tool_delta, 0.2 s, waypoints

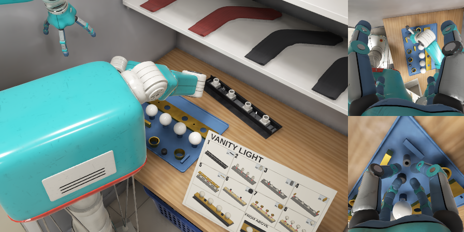R -196 1096 1058, 0 100 -1, 70 0 72, 25, tips 0 -19 123, 19 0 123, 0 19 123, -19 0 123. L -312 646 942, 0 93 37, 4 -37 93, 126, tips 0 73 123, 73 0 123, 0 -73 123, -73 0 123. Base. Camera 1157, 1 73 68, 100 -2 0

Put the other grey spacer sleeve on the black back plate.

R506495522500501501502t500499500i501500500m500501500r499500500 L500500500500500500500 B500500500
